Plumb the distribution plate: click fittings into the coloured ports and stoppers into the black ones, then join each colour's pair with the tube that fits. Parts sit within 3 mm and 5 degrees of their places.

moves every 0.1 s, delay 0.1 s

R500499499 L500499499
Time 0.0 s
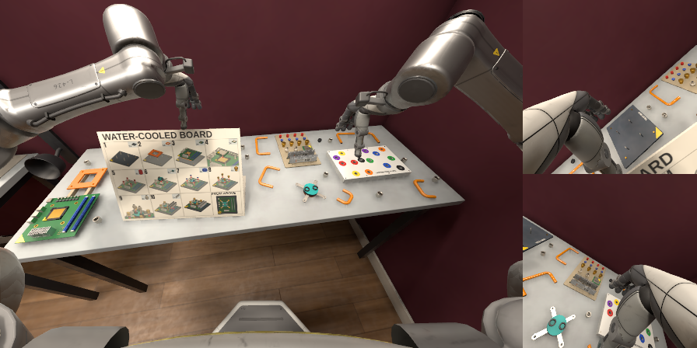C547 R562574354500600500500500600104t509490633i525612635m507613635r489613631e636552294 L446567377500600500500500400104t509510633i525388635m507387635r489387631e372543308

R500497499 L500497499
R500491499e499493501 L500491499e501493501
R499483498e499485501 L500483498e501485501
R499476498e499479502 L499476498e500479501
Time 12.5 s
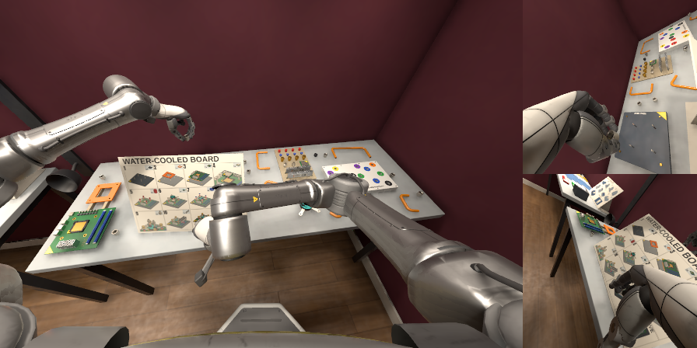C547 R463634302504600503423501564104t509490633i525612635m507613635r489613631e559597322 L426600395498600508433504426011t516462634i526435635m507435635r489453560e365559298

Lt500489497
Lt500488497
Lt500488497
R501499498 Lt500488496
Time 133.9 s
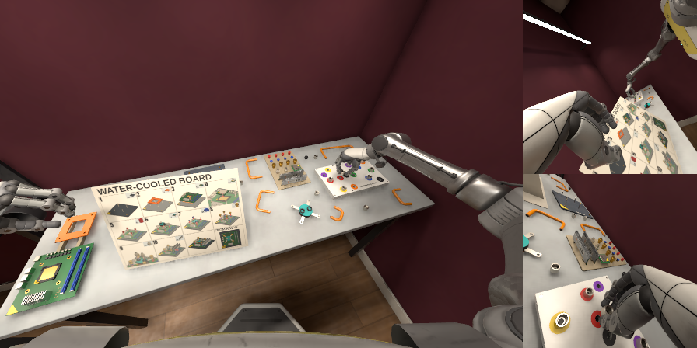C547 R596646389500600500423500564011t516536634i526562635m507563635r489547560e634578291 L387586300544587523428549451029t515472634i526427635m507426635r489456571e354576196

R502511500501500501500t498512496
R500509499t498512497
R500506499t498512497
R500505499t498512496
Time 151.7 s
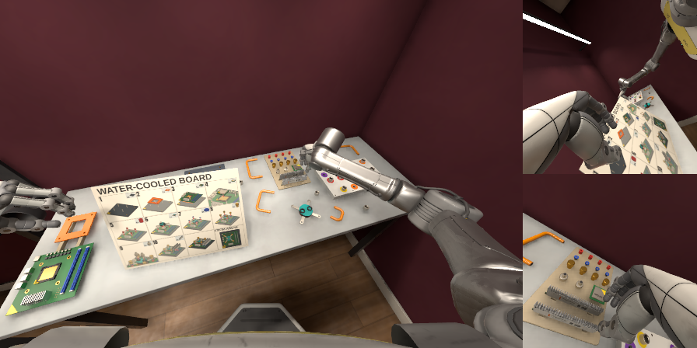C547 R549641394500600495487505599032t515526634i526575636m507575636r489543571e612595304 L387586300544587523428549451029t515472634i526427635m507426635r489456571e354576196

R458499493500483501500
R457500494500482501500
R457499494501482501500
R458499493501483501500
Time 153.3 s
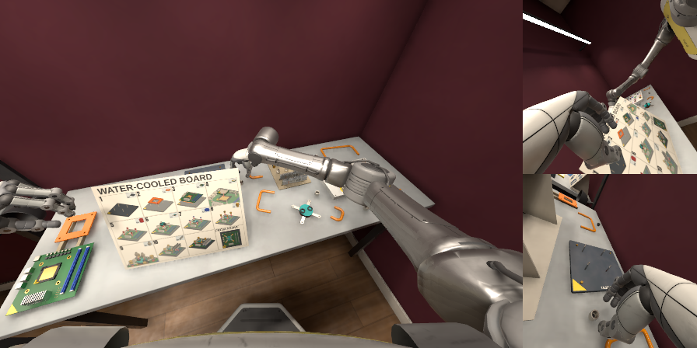C547 R477645386501600499408501539032t515526634i526575636m507575636r489543571e573590325 L388586300544587523428549451029t515472634i526427635m507426635r489456571e355576196

R498513498501497501500
R500506499
R501501499500500500500
R501499499
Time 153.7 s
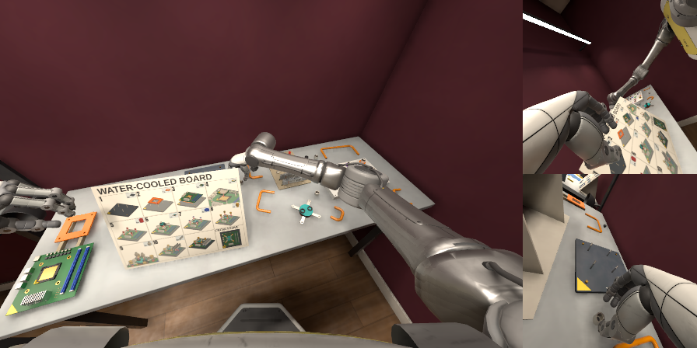C547 R476650385500600500406500534032t515526634i526575636m507575636r489543571e569592325 L388586300544587523428549451029t515472634i526427635m507426635r489456571e355576196

hold
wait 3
R502499499
hold
hold
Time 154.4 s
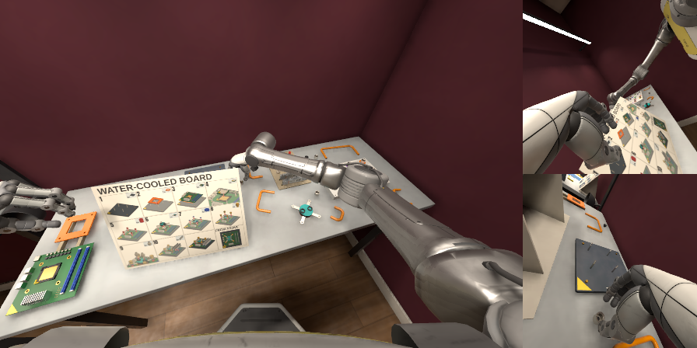C547 R476649386500600500406500535032t515526634i526575636m507575636r489543571e569592325 L388586300544587523428549451029t515472634i526427635m507426635r489456571e355576196

hold
R501502499
R502506499
R502510499
R502512499t500502500i500497500m500497500
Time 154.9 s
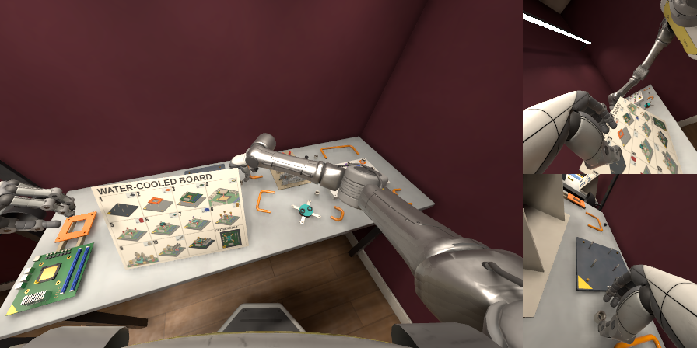C547 R476651386500600500406500535032t515526634i526575636m507575636r489543571e569592324 L388586300544587523428549451029t515472634i526427635m507426635r489456571e355576196

R501513499t501505500i500494500m500494500
R501511499i500494500m500494500
R501507499t501505500i500494500m500494500
R501503499t501504500i500494500m500494500
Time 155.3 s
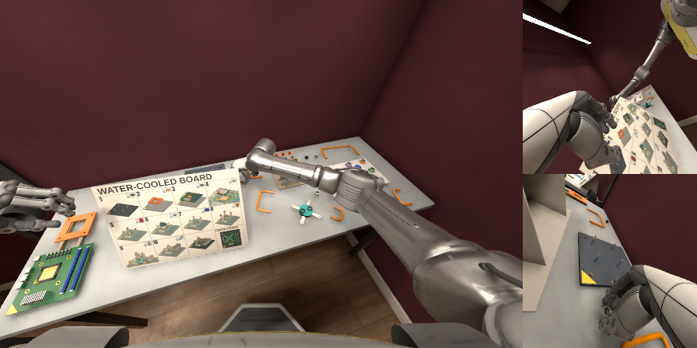C547 R476657386500600500406500535022t515531634i526569636m507569636r489543571e568595323 L388586300544587523428549451029t515472634i526427635m507426635r489456571e355576196

Rt501504500i500494500m500494500
Rt501504500i500493499m500494499
Rt500499500i499498499m500496499
Rt501506499i499497499
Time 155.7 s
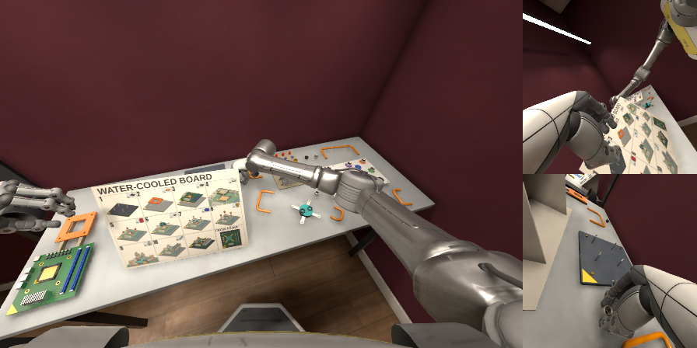C547 R476657386500600500406500535013t516533635i526563636m507562636r489543571e567595323 L388586300544587523428549451029t515472634i526427635m507426635r489456571e355576196

R501498499t501512496i499496498m500497498r500500497
R502488499t502516495i499494498m500495497
R504475499500501500500t501514496i499493498r500500497
R512463500500506500500t501512496m499493497r500500497e517485505
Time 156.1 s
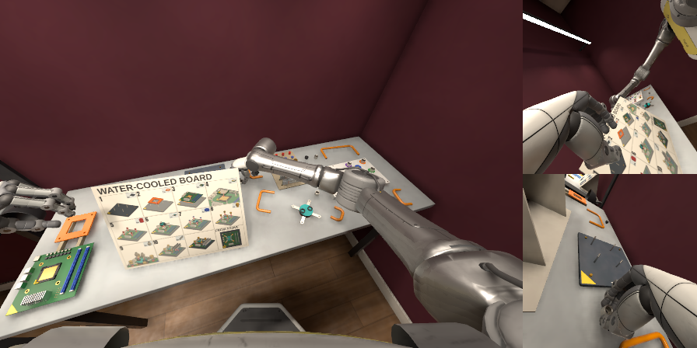C547 R477654385500600500406500535011t516536634i526564636m507563635r489543569e568595323 L388586300544587523428549451029t515472634i526427635m507426635r489456571e355576195

R522459501500512500500t501512496i498492497r500500497e526486503
R537471502500516500500t501512496r500500497e534495496
R549488504500518500500t501512497r500501497e538503489
R556498505500518500500t501512497m500494498r500501497
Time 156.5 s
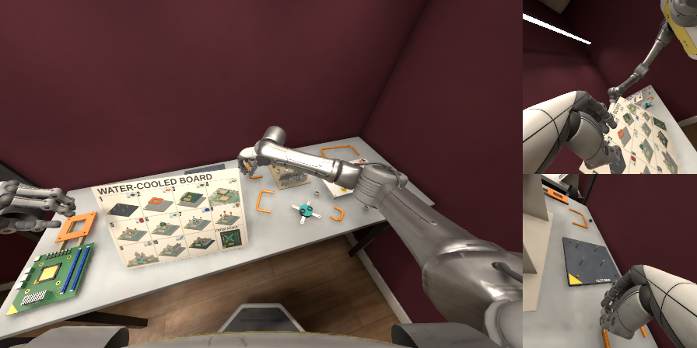C547 R488641387500600501414500552010t516536634i526563635m506562635r489543565e580590323 L388586300544587523428549451029t515472634i526427635m507426635r489456571e355576196

R556500505499518500500t501512497i499493498r500501497
R556500505499518500500t501513496r500501498
R556499504500518500500t501513496
R555499504500518500500t500512496i498493498m500494497r500502499
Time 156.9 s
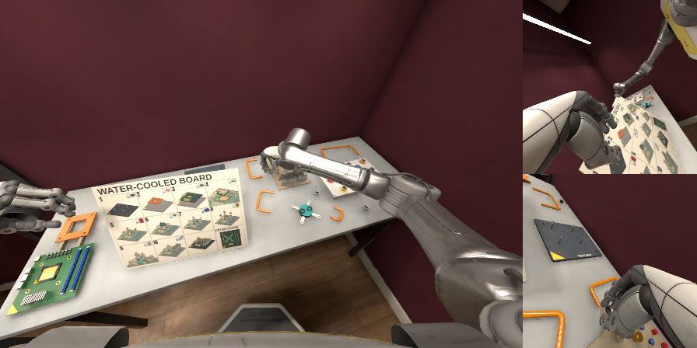C547 R515641389500600500434500575010t516536634i527562636m507562636r489545561e600594313 L387586300544587523428549451029t515472634i526427635m507426635r489456571e355576195

R555499505500518500500t500512496
R555500505500518499500t500512497
R555500504500518499500t500512496
R556500504500518500500t500512496
